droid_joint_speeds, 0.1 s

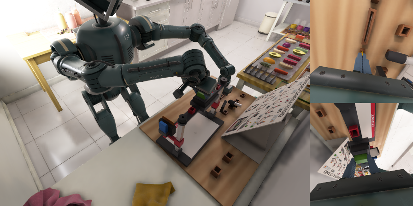R joints 104 1 -85 45 118 -82 -48, 564 87 1099, -2 50 -87, -100 -7 -2, 34. L joints 85 59 -106 75 93 -69 -75, 499 431 800, 0 0 -100, 100 -1 0, 1. Torso joints 359. Base. Camera 803 -380 1544, -52 47 -71, 67 74 0

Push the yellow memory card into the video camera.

[0.08, 0.01, 0.05, -0.01, 0.01, -0.09, 0.02, 0.77, 0.01, 0.02, 0.00, 0.03, -0.01, 0.00, 0.02, 0.99, 0.002, 0.000, 0.000, 0.00]
